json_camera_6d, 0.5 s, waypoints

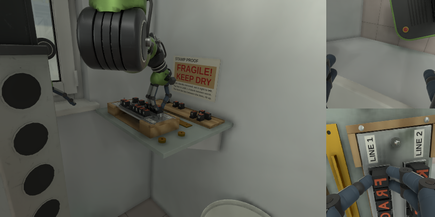R -17 -11 755, -8 96 28, -77 12 -63, 19, tips 0 -19 145, 12 17 147, -12 18 147. L -430 10 735, 19 82 53, -67 51 -54, 126, tips 0 75 145, 12 -74 147, -12 -74 147. Base. Camera 309, 4 -95 -31
{"right": {"position": [-0.017, -0.011, 0.755], "rotation": [0.638, 0.267, -0.722, -0.765, 0.119, -0.633], "gripper": 0.019, "thumb": [0.000, -0.019, 0.145], "index": [0.012, 0.017, 0.147], "middle": [-0.012, 0.018, 0.147]}, "left": {"position": [-0.430, 0.010, 0.735], "rotation": [0.717, 0.252, -0.650, -0.669, 0.508, -0.542], "gripper": 0.126, "thumb": [0.000, 0.075, 0.145], "index": [0.012, -0.074, 0.147], "middle": [-0.012, -0.074, 0.147]}, "base": [0.000, 0.000, 0.000]}

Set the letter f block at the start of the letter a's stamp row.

{"right": {"position": [-0.017, -0.007, 0.756], "rotation": [0.646, 0.264, -0.716, -0.759, 0.123, -0.640], "gripper": 0.005, "thumb": [0.000, -0.015, 0.144], "index": [0.012, 0.013, 0.146], "middle": [-0.012, 0.014, 0.146]}, "left": {"position": [-0.429, 0.010, 0.736], "rotation": [0.722, 0.251, -0.645, -0.665, 0.512, -0.544], "gripper": 0.126, "thumb": [0.000, 0.075, 0.145], "index": [0.012, -0.074, 0.147], "middle": [-0.012, -0.074, 0.147]}, "base": [0.000, 0.000, 0.000]}
